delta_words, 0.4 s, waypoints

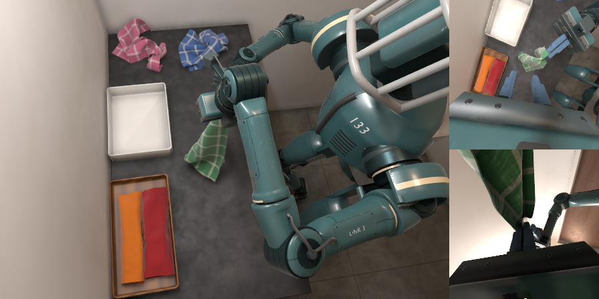R 43 766 477, -30 -27 -91, 94 6 -33, 2. L 20 687 395, -21 95 22, 94 13 33, 32. Camera 1063, 5 91 42, 100 -6 0

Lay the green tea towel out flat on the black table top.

R left 15 up 18 away 34 tipaway 9 tipleft 3 close 1 L right 3 up 13 near 21 tipaway 1 ccw 1 open 3
